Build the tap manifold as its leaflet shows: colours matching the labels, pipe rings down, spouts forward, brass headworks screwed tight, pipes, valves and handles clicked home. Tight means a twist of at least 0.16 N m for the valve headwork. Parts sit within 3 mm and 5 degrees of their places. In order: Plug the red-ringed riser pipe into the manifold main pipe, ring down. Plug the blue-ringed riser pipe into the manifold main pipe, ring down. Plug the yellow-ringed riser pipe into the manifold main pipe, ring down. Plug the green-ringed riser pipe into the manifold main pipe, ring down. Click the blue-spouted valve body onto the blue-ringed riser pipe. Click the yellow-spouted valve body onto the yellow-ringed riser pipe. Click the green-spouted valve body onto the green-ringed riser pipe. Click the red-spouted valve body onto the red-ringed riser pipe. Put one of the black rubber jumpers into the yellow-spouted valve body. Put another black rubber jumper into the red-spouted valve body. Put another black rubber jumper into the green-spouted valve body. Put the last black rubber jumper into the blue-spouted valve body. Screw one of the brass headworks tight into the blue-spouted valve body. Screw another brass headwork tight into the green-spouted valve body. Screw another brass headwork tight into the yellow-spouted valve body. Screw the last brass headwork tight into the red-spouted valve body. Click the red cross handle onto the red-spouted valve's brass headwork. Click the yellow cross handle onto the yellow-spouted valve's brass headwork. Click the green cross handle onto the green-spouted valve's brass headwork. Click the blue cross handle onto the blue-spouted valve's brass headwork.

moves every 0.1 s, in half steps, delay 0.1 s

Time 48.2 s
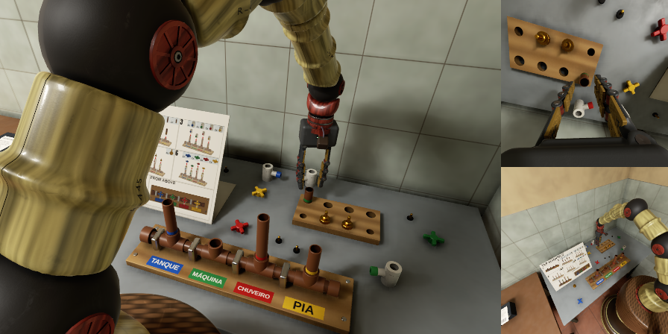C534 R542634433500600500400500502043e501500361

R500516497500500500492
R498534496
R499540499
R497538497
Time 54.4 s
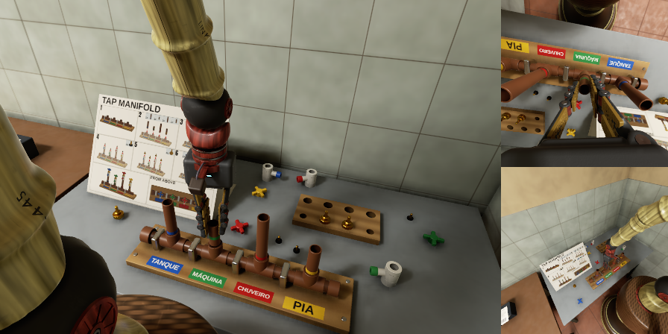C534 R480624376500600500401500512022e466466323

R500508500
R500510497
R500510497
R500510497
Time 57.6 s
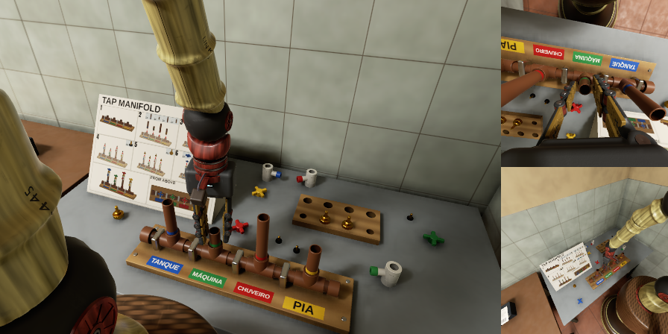C534 R480629376500600500401500512036e467469327

hold
R500492497
R500484497
R499468499
R501454501500500500515
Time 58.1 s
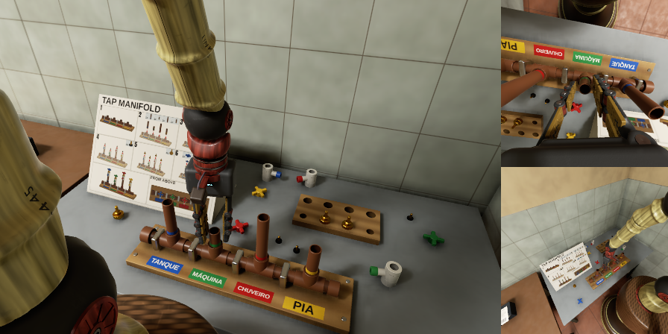C534 R480627376500600500401500512036e467467325

R509442522500498500500
R518444546500492500500
R529464575500482500500
R536488593500476500500
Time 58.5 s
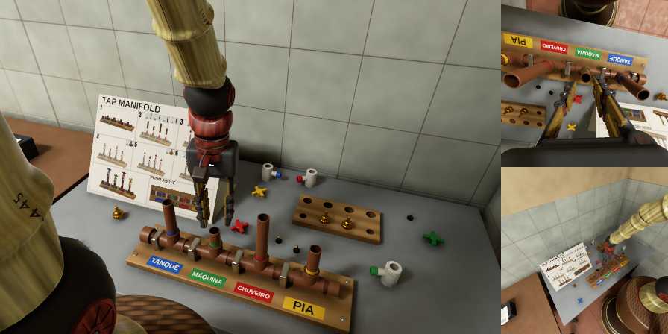C534 R483617382500600500400500508037e467464323

R541506603500472500500
R541512606500470500500
R540516602500468500500
R540516602503468500500
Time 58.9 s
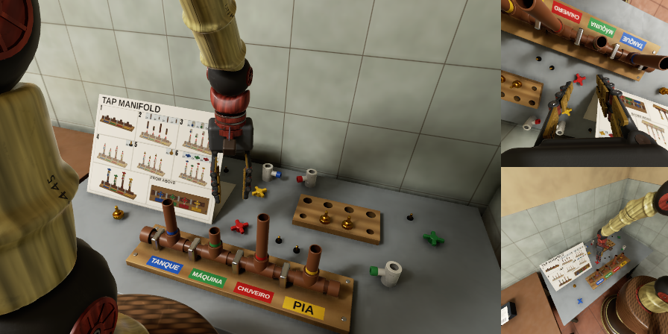C534 R491618404500600499401499487051e472472340

R540518602503470500500
R540518602503470500500
R538518603503470500500
R538518603504470498500
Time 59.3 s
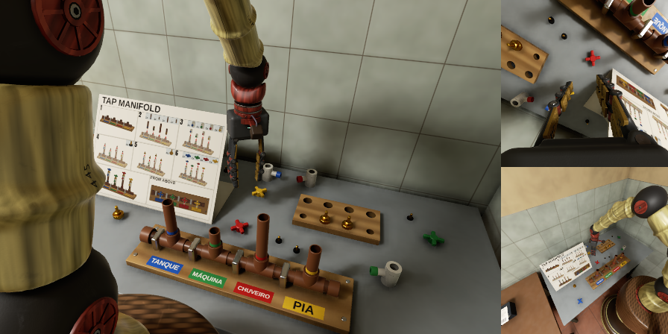C534 R499623426499600499406499466051e478483355

R538518603504468498500
R538518603504468498500
R538520600501472499500
R535522595501476499500
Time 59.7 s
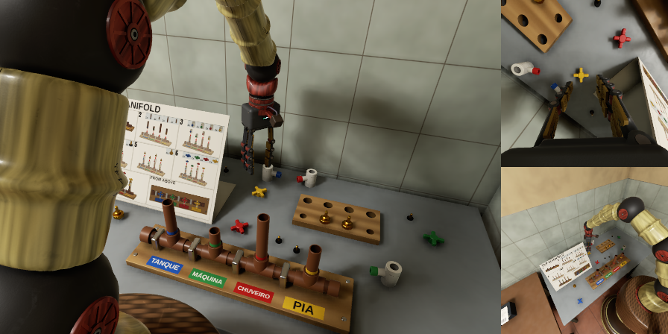C534 R507627448499600499416499446051e483498368

R532522584503482500500
R525520567504490498500
R514520540
R505522518
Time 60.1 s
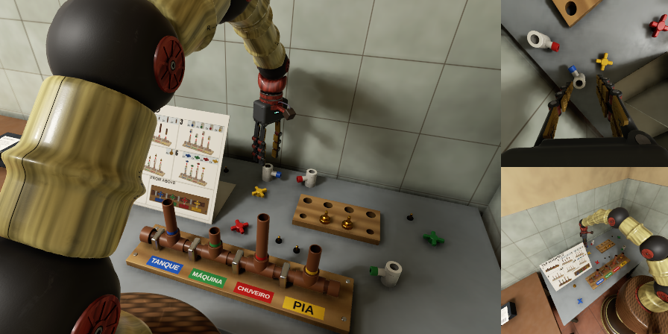C534 R514632464500600499423499437051e486511377

R500516503
R499508499
hold
R497500497
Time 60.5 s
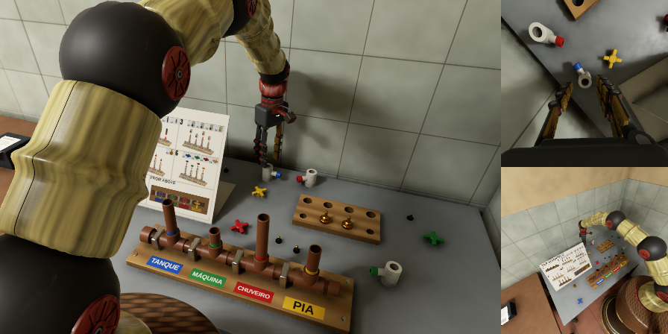C534 R514636466500600500423500437051e486513378

hold
hold
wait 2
R498494496
R497494497
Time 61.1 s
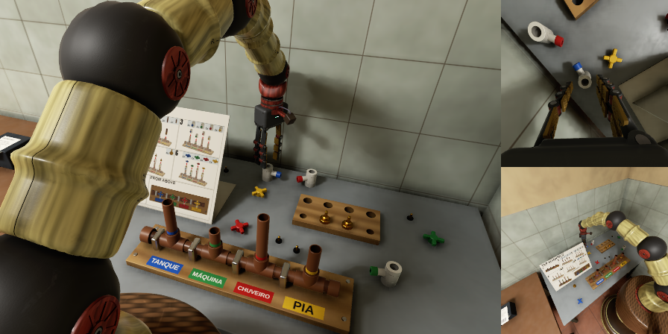C534 R514636466500600500422500437051e486513378

R497494497
hold
hold
R497504497
R497514497500500500493
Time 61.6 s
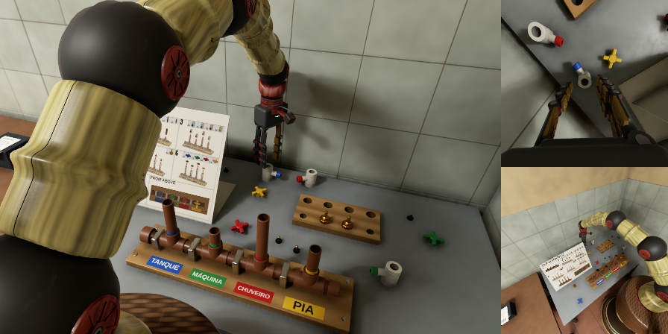C534 R514636465500600500422500437051e486513378

R497530497
R499540499
R499534499
R499520499
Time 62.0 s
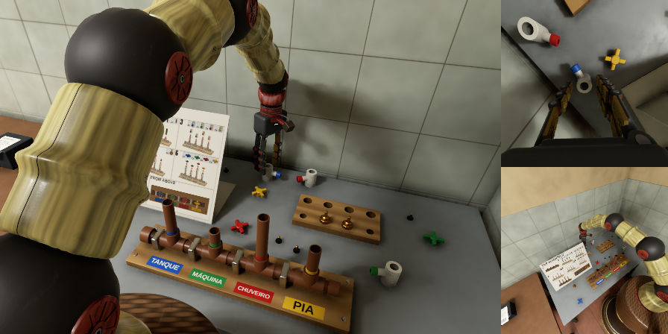C534 R514644465500600499422500437051e487518380

hold
R498498496
hold
hold
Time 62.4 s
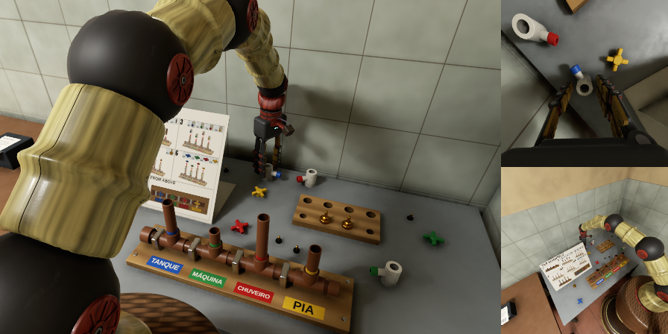C534 R514645465500600500422500437046e487519380

R499498499500500500460
R499496499500500500460
R497496497500500500460
hold
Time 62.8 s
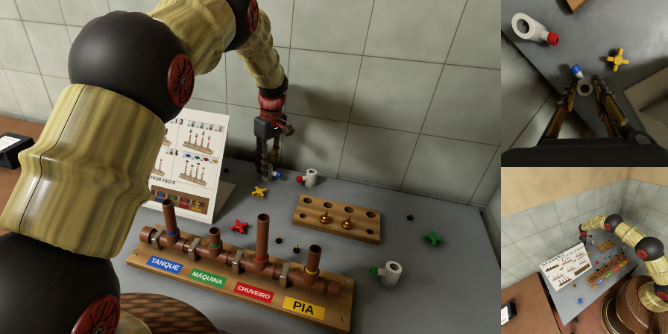C534 R514645466500600500422500437032e487519381

hold
hold
hold
hold
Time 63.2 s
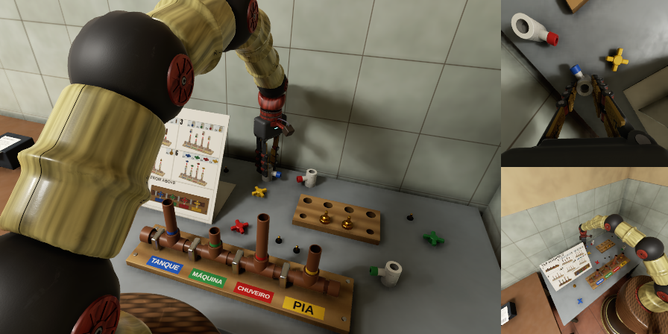C534 R514645465500600500422500437031e487519381

hold
R500490497
R498484496
R495470487
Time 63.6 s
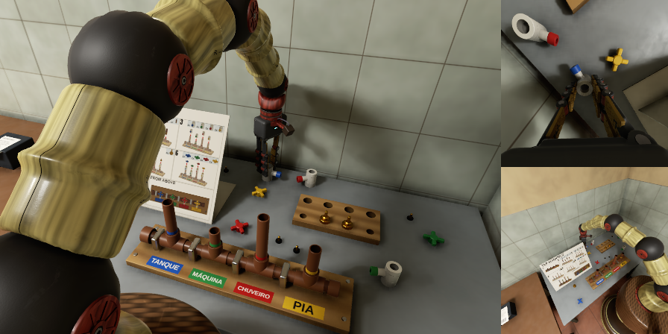C534 R514644465500600500422500437031e487518380

R490460475500504500500
R485446454500514500500
R479440434500526500500
R475436420500536500500
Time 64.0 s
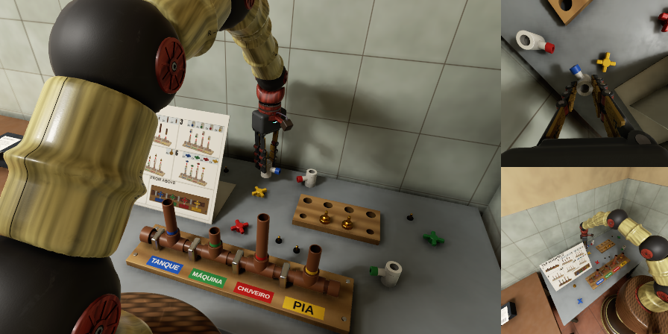C534 R511635457500600501417501444031e485506373

R472436412497544500500
R469436409497548500500
R468436411497548500500
R461438412499548501500
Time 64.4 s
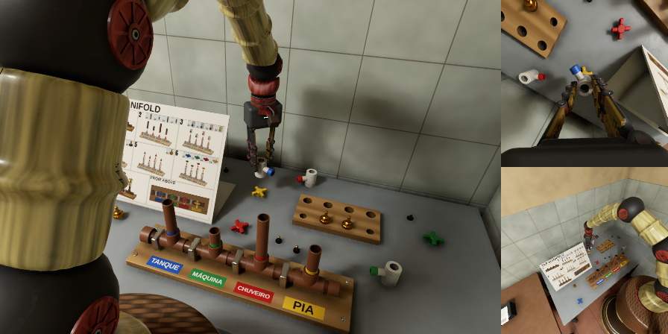C534 R505623439501600501403501474031e480488359

R455436416499550501500
R447440419496550502500
R437442423496548502500
R429450427497548500500
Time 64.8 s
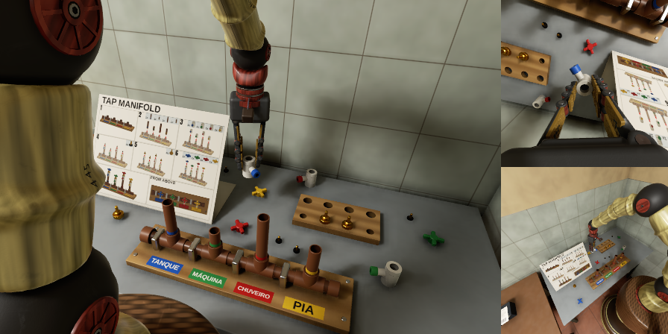C534 R495611423500600501400500508031e473474344

R426454427497550500500
R423460424499550501500
R423462424499548501500
R422464423499548501500
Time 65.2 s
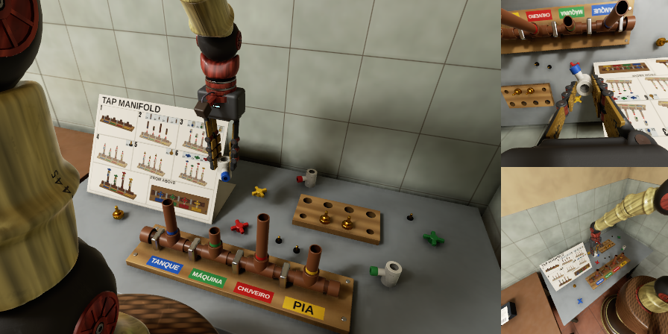C534 R480603408501600501409500542031e464465329

R423466424497548503500
R425470425497544503500
R429474429499536501500
R438480437499524501500
